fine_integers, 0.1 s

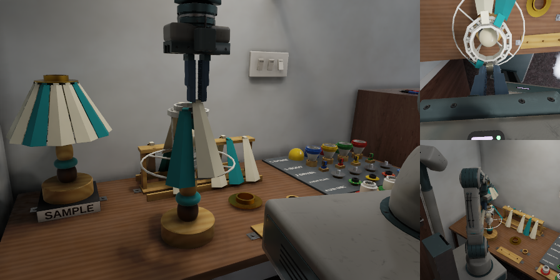R 328 298 1096, -1 0 -100, 24 -97 0, 11. Base. Camera -206 389 1157, 94 -21 -26, -21 -98 2
32828,29817,109601,31182,3726,-223,1099,0,0,0

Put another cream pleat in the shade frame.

32864,29799,109390,31181,3731,-225,840,2,2,3
